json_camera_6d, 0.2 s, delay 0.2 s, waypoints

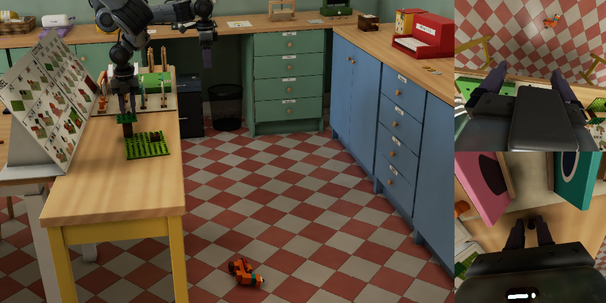R -353 -145 1880, 4 92 39, 99 -7 8, 27. L -79 -349 2046, 4 92 40, 9 40 -91, 94. Base. Camera 1389, -4 -92 -40
{"right": {"position": [-0.353, -0.145, 1.880], "rotation": [-0.101, -0.389, 0.916, 0.994, -0.075, 0.078], "gripper": 0.027}, "left": {"position": [-0.079, -0.349, 2.046], "rotation": [0.995, -0.072, 0.065, 0.088, 0.396, -0.914], "gripper": 0.094}, "base": [0.000, 0.000, 0.000]}

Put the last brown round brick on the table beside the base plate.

{"right": {"position": [-0.352, -0.142, 1.881], "rotation": [-0.094, -0.391, 0.916, 0.995, -0.073, 0.071], "gripper": 0.008}, "left": {"position": [-0.079, -0.349, 2.046], "rotation": [0.995, -0.072, 0.065, 0.088, 0.395, -0.914], "gripper": 0.094}, "base": [0.000, 0.000, 0.001]}
